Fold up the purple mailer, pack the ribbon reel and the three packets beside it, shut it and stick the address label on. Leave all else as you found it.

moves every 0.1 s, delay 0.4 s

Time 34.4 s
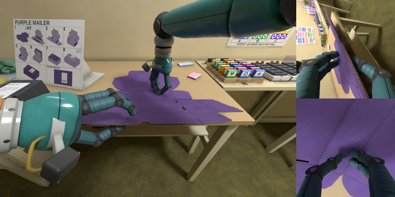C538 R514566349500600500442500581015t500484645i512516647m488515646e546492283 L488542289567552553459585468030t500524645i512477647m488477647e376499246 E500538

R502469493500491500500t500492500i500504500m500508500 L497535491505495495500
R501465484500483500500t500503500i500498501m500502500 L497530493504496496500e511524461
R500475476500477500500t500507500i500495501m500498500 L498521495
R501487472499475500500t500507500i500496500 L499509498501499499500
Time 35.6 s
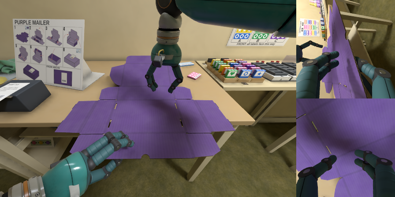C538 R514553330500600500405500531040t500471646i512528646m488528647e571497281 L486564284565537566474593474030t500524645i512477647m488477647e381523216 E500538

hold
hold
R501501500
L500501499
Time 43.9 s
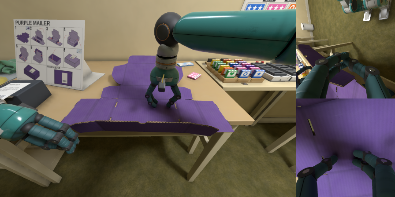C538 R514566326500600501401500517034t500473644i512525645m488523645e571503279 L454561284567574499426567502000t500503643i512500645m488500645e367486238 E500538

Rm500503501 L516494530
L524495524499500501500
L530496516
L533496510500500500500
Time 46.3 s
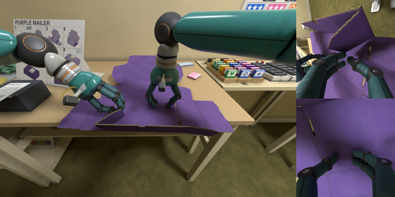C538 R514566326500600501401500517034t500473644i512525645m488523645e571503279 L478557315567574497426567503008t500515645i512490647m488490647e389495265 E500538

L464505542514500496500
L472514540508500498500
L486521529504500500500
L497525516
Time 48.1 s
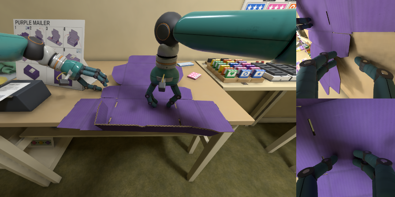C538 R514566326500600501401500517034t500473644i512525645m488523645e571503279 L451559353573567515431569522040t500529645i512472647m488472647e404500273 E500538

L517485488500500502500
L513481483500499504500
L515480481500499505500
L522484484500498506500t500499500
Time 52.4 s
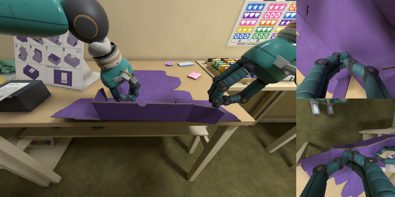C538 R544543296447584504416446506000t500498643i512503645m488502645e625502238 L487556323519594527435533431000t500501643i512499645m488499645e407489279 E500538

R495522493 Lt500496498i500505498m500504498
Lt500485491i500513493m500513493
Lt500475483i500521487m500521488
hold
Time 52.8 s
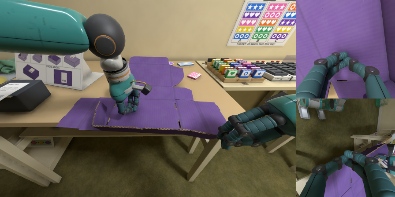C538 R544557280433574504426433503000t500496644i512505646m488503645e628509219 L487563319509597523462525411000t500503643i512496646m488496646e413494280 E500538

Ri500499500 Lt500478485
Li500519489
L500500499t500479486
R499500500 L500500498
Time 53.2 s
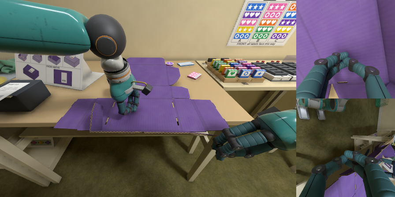C538 R542562278433574503426433503000t500496644i512505646m488504646e627511217 L487564319509597523463524410000t500501642i512499645m488498645e413494280 E500538

hold
Lt500481487i500517490m500516490
L500500500t500487492i500512494m500512494
Lt500492495i500507497m500507497
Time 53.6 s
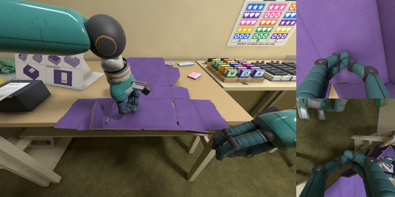C538 R542562278433574503426433503000t500496644i512504646m488504646e627511217 L487564319509597523462524411000t500500641i512500644m488500644e413494280 E500538

L500501500t500498498i500502499m500502499
L500504500t500504501i500498501m500497501
L500507499t500505501i500497501m500496501
L500508499m500497501
L500510499i500497502
L499509499499500500500t500494497i500504499m500504498
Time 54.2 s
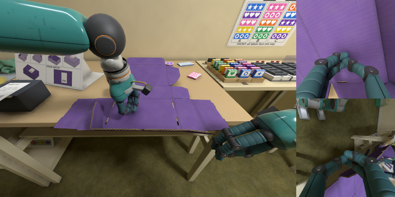C538 R542562278433574503426433503000t500496644i512504646m488504646e627511217 L487564318509597523462524411000t500501642i512499645m488498645e413494280 E500538

Lt500483491i500512494m500513494
L499509498t500477485i500518490m500518490
Ri500499500 Lt500478486m500518490
R498502506 L499510497
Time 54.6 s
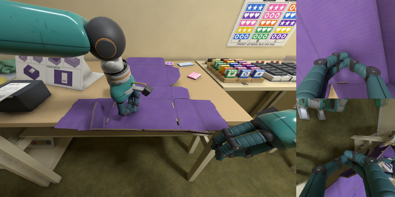C538 R542562278433574503426433503000t500496644i512504646m488504646e627512217 L487564319510597523463525411000t500504642i512499644m488498645e413495280 E500538

R495508516500499500500 L499511497
R497507525 L499512497i500517491
R504496530500499501500 Lt500480487i500518491m500518491
R506488531 L498513496t500482488i500515492m500516492
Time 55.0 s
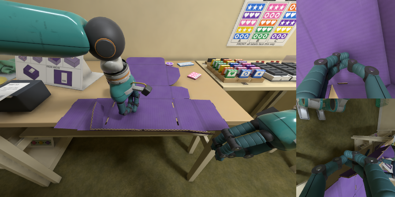C538 R542562278433574503426433503000t500496644i512504646m488504646e626512217 L487564319510597523463525411000t500499640i512500643m488499644e412495279 E500538

R499485532 Lt500488492i500511495m500511495
R489485530 Lt500494496i500506498m500506498
R480486526 Lt500500499i500501501m500501500
R473488520 Lt500505502i500496503m500496503
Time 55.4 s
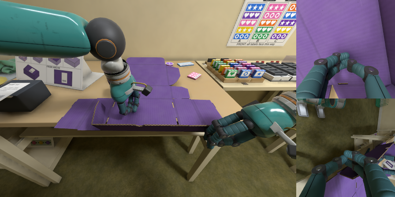C538 R542564287433574502426433502000t500496644i512504646m488504646e623514225 L487565319510597524463526411000t500499640i512500643m488499643e413495279 E500538

R468491513 Lt500506502i500495503m500496503
R465495506 L499513497m500496503
R465500499 Lt500495498i500503500m500503500
R468504492 Lt500484491i500511495m500512495
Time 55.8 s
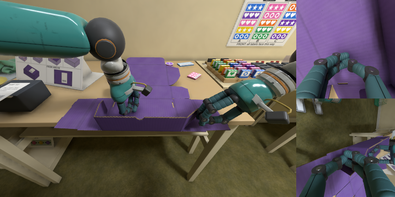C538 R538558300433574502426433502000t500495644i512504646m488503646e618514236 L487565319510597524463526411000t500500641i512500643m488499643e413495279 E500538

R474508487 Lt500478486i500517491m500517491
R484508488 Lm500517491
R493504494
Lt500481488m500517492
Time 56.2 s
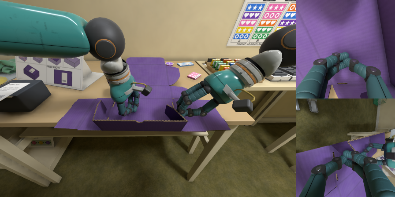C538 R524556303433574502426433502000t500495644i512503645m488504646e611517245 L487565319510597524463526411000t500502641i512499643m488498643e413495279 E500538

Li500517492
hold
L498513496t500483489i500515493m500515493
Lt500488493i500511496m500511496
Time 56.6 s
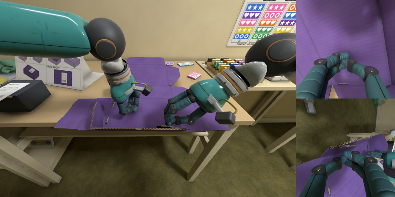C538 R516558298433574502426433502000t500495644i512503646m488504646e608520244 L487565319510597524463526411000t500498640i512500642m488499643e413495279 E500538

Lt500494496i500506499m500506498
Lt500500499i500501501m500501501
Lt500506502i500496503m500496503
R500501502 Lt500506502i500495503m500495503
Rm500499500 Lt500505502
L499514497t500495498i500502500m500503500
Lt500485491i500511495m500511495
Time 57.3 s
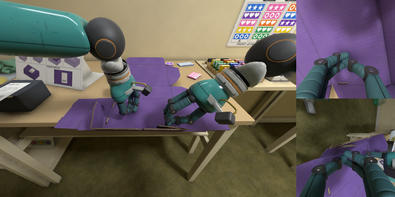C538 R516558298433574502426433502000t500495644i512503646m488504646e608520244 L487564319510597524463526411000t500500641i512500643m488499643e413495279 E500538

R500500502 Lt500478486i500517491m500517491
R499500512t500495501i500505501m500505501 Lm500517491
R499499525t500484501i500515501m500516501
R503497538t500476501i500518501m500523501
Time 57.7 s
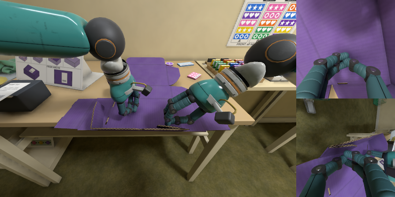C538 R516558298433574502426433502000t500495644i512504646m488503646e608520244 L487564319510597524463526411000t500502641i512500643m488499643e413495279 E500538

R508494547t500479500i500520500m500521500
R518490546 Lt500481488m500517492
R528487542501500500500t500495500 Lt500483489i500515493m500515493
R535486537506500501500t500499500 Lt500488493i500510496m500511496
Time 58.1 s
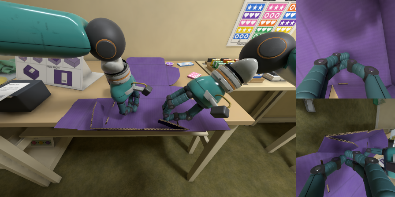C538 R516558304433574502426433502000t500490645i512508646m488508647e605519248 L487565320510597524463526411000t500498640i512501642m488500642e413495279 E500538

R539486535511500502500 Lt500494496i500506499m500506498
R539491536515500503500t500501500 Lt500500499i500501501m500501501
R537496538516500504500 Lt500506502i500496503m500496503
R533507537512500503500m500499500 Lt500506503i500495504m500495504
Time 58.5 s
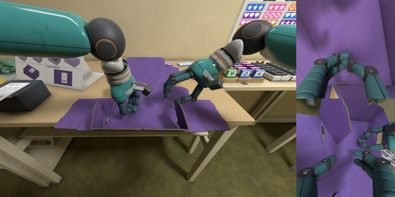C538 R522555321433574502426433502039t500470645i512526647m488527647e601513258 L487565320510597524463526411000t500498640i512501642m488500642e413495279 E500538

R526516535506500501500 Lt500506502i500495504m500495503
R513522525502500500500 Lt500501501i500498503m500498502
R502523514 Lt500490494i500507497m500507497
R498516506 Lt500480487i500515492m500515492
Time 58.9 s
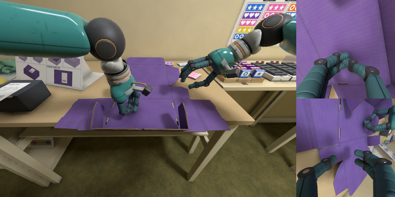C538 R540549339429569516429430487041t500470645i512528646m488529647e604510259 L487565319510597524463526411000t500501641i512500643m488499643e413495280 E500538

Lt500479486i500517491m500517491
Lt500480488i500516492
hold
R499502500
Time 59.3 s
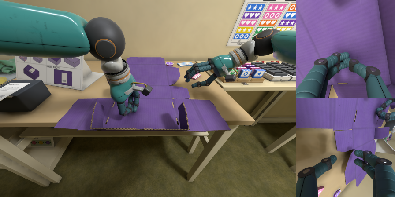C538 R548557350428567520431430483040t500471645i512528646m488528647e596509265 L487564319510597524463526411000t500501641i512500643m488499643e413495279 E500538

R492506499 L498514495
R482509498 Lt500486491i500513495m500513495
R478502494 Lt500491495i500508498m500508498
R479491490500501499500 Lt500497498i500503500m500503500
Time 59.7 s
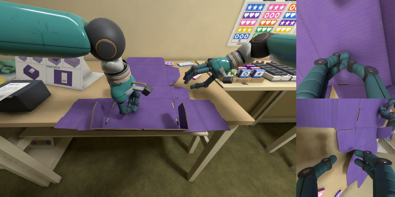C538 R547559350428567520430430483040t500471645i512528646m488528647e596510265 L487565320510597524463526411000t500498640i512501642m488500642e413495279 E500538

R482482485500501496500 Lt500503501i500498502m500499502
R483478481500501495500 Lt500507502i500495503m500495503
R479481483500502494500 Li500495504
R472488488499502492500t500502500 Li500495504m500495503
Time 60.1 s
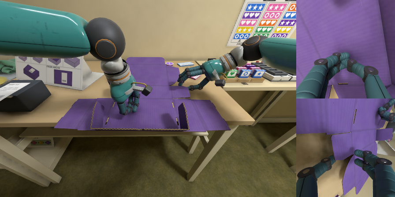C538 R540560348429567520430431483040t500470645i512528646m488528647e594512264 L487564319510597524463526411000t500499641i512500643m488500643e413495279 E500538

R466494497499502491500 L499514497t500505502i500495504m500495503
R464501504499503490500 Lt500505502i500494504
R466509509499503489500 Lm500494503
R469515510500503490500 Lt500506502i500493504
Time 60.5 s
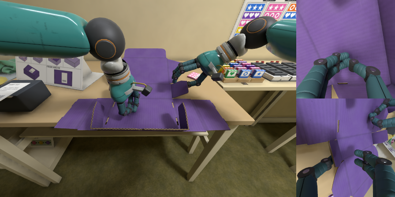C538 R531551341436573522423437485041t500470645i512528646m488528647e600512260 L487564319510597524463526411000t500502641i512500643m488499643e412495280 E500538

R475519509500502492500
R482521507500501493500 Lm500493504
R490515504500501496500 Lt500506502i500492504
hold
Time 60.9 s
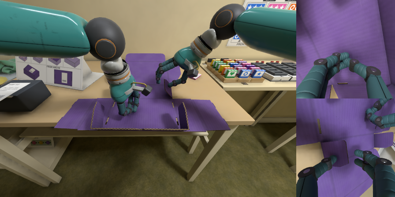C538 R518552342448582524415449489040t500471645i512528646m488528647e592509268 L487564319510597524463526411000t500503641i512500643m488499643e413495279 E500538

R500502501t500500501 Lt500507502
Lm500492504
Rt500499501
hold
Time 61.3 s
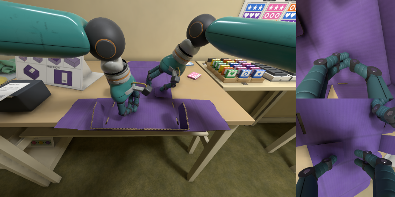C538 R510560345457587525410458491039t500472645i512528646m488528647e582509272 L487565319510597524463526411000t500503640i512500643m488499643e413495279 E500538

R500500500t500497500i500502500m500502500
R500489495t500496500i500503500m500503500
R501475489t500495500
R505461486 Lt500500501i500496503m500496503
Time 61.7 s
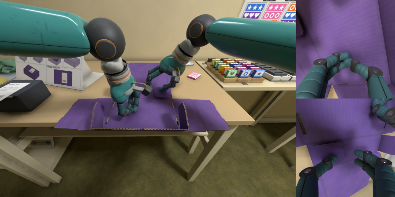C538 R510560345457587525410457491039t500472646i512528646m488528647e582509272 L487565319510597524463526411000t500504640i512500643m488499643e413495280 E500538

R511453486e523482502 Lt500489495i500505498m500505498
R525456495501503505500t500501499 Lt500479488i500513493m500514493
R540467504502507510500 Lt500479487i500516492m500516492
R550481512503511515500 Lt500481489
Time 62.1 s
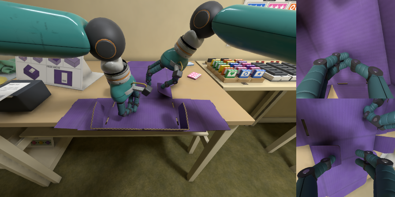C538 R510552341457587525410457491045t500468646i512530647m488530647e585508272 L487565319510597524463526411000t500505640i512499643m488499643e413495279 E500538

R553493518505513518500 Lt500482489m500516493
R550508524506513519500 L498514496t500482489i500516493
R544519529506513519500 Lt500511506i500492505m500493505
R536530534505513518500 Lt500508506i500494505m500495505
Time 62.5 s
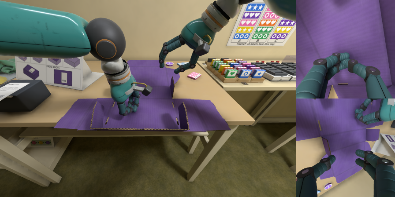C538 R523534340450581531414449496045t500468645i512531647m488531647e598503268 L487565320510597524463526411000t500499639i512500642m488500642e413495279 E500538

R528536536505512517500 Lt500510504i500491505m500492504
R517539537505511514500 L499515497t500498499i500500501m500501500
R507538537504509511500 Lt500487492i500510495m500511495
R496530531502506508500 L499514498t500480487i500516492m500517491
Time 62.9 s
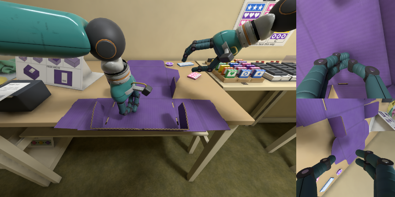C538 R544538351438561549433426507045t500468645i512531647m488531647e608510255 L487565319510597524463526411000t500501641i512500643m488499643e413495280 E500538

R487521522501504504500 L499513497
R489511512
R495504504
L498513496t500483489
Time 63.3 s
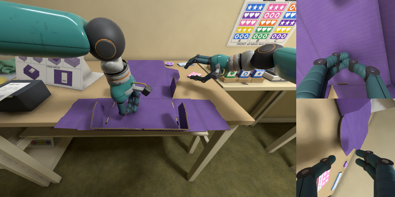C538 R550554367435545561450414510045t500468645i512531647m488531647e597519256 L487565319510597524463526411000t500500640i512500642m488499643e413495279 E500538

L498514495
hold
Lt500487492i500511495m500512495
Lt500493496i500506498m500507498
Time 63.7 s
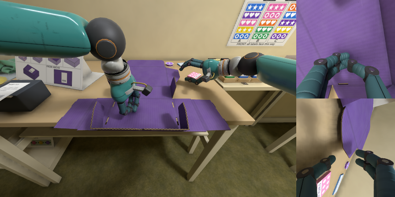C538 R547557371436543563452413511045t500468645i512531647m488531647e588519261 L487565320510597524463526411000t500499640i512501642m488500642e413495279 E500538

Lt500499499i500501501m500502500
Lt500505502i500497503m500497503
Lt500508503i500493504m500494504
Lt500508503
Lt500503501i500497502m500497502
R494502504 Lt500492496i500505498m500506498
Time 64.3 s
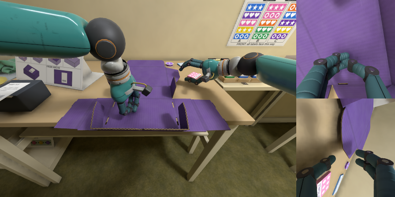C538 R547557371436543563452413511045t500468645i512531647m488531647e588519261 L487565319510597524463526411000t500500640i512500642m488499643e413495279 E500538

R483502509498500501500 Lt500482489i500513493m500514493
R475502513497500502500 Lt500481488i500515493m500516492
R471502516497499502500
R476501512499499501500
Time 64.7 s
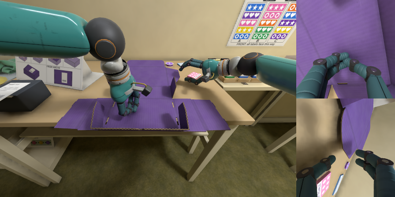C538 R547557371436543563452413511045t500468645i512531647m488531647e588520261 L487565319510597524463526411000t500503641i512499643m488498643e413495279 E500538

R488500505
R499501501 Lt500483490i500515494m500516493
hold
R499498500501499500500 Lt500487492i500512495m500512495
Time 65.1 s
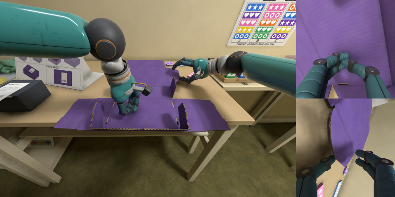C538 R539558375435543562454412513045t500468645i512531647m488531647e580516267 L487565320510597524463526411000t500499639i512500641m488499642e413496279 E500538

R496490498507497500500 Lt500492495i500507498m500508497
R495481496514495500500 Lt500498498i500502500m500503500
R496474493519494500500 Lt500504501i500497502m500498502
R497471490521493500500 Lt500509503i500493504m500494504
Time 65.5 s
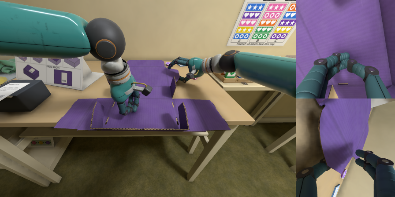C538 R534557377434543561454412513045t500468645i512531647m488531647e578515269 L487565320510597524463526411000t500498640i512501642m488500642e413495279 E500538

R497473489521491500500 Li500493504m500494504
R496474490520488499500t500500501 Li500493504m500494504
R496477490518486498500 Lt500501500i500498502m500499501
R496480489517484497500 Lt500490495i500507498m500507497
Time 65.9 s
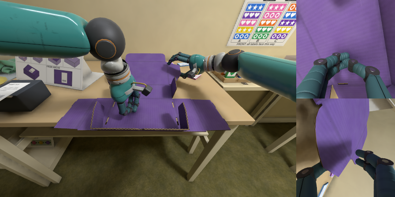C538 R532549375430532564454412493045t500468645i512531647m488531647e580520264 L487565319510597524463526411000t500501640i512500642m488499643e413495279 E500538

R496482488517482496500t500501500 Lt500480488i500514493m500515492
R496482488516482496500 Li500514492m500515492
R494484487515481496500 Li500514493
R493485486514481495500 Lm500515493
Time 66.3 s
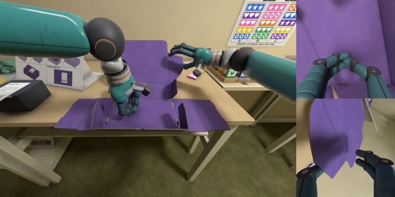C538 R531538370421516559455418463046t500468646i512531647m488531647e580522262 L487564319510597524463526411000t500503641i512499643m488499643e413495279 E500538

R493485486513481495500t500502500 L498514495
R493488487512482495500t500502499 Li500514494
R495493492507489497500 Lt500487492i500512496m500512495
Lt500492495i500507498m500508497
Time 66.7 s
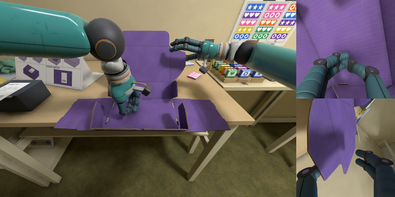C538 R529530364409509540465434434046t500468646i512531647m488531647e580515268 L487565320510597524463526411000t500498639i512501641m488500642e413495279 E500538

Lt500498498i500502500m500503500
R500501501 Lt500503501i500498502m500498502
Rt500501500 Lt500509504i500493505m500494505
Li500493505m500493505
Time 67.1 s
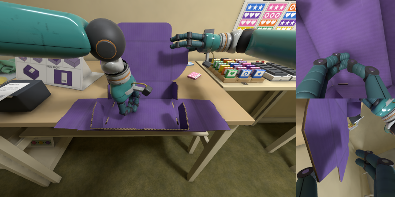C538 R526523358402510515482451415045t500469645i512531647m488531647e578506275 L487565320510597524463526411000t500499639i512501641m488500642e413496279 E500538

Lt500508503
R500502502 Lt500501500i500498502m500499501
L499514497t500490495i500506498m500507497
Lt500481488i500514493m500515492
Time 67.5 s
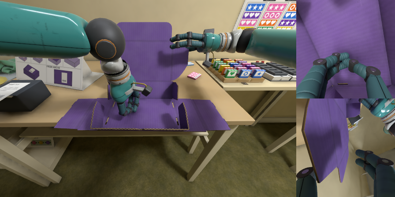C538 R526524357402510515482451415045t500469645i512531647m488531647e578506276 L487565319510597524463526411000t500501640i512500642m488499642e413496279 E500538

R500500501 Lt500481489i500514493
Ri500499500m500499500 Lm500515493
R499497495504497495500t500500501i500491500m500491500 Li500514494
R495492485511493489500t500499500i500488500m500488500
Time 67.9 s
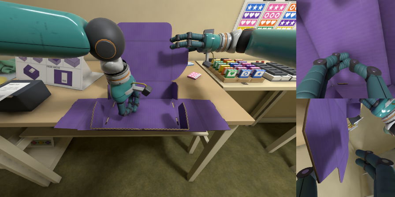C538 R526524358402510515482451415045t500469645i512531647m488531647e578505276 L487565319510597524463526411000t500502640i512500642m488499643e413495279 E500538

R493489479515491486500i500488500m500488500 L498514495
R492489477516490485500t500505499i500499499m500499499e519506490 Lt500489493i500509496m500510496
R493488479514491484500t500516496i500495497m500495497e519498495 Lt500495497i500505499m500506499
R495486482511491481500t500527491i500488494m500488494 Lt500501500i500500502m500501501
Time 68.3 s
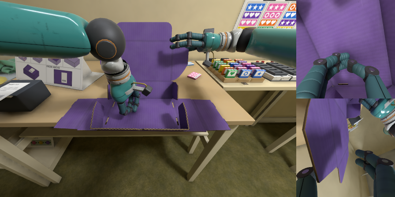C538 R525523357402513513482453413044t500468645i512529647m488529647e578506275 L487565320510597524463526411000t500498639i512501641m488500642e413495279 E500538

R495483485509492480500t500530487i500482492m500481492 Lt500506503i500495504m500496504
R494484486508493479500t500521490i500486494m500485494 Lt500509503i500493504m500493504
R491483489507494478500t500516494i500486496m500486496 Lt500508503i500492504
R486476492505495478500m500487496 Li500492504
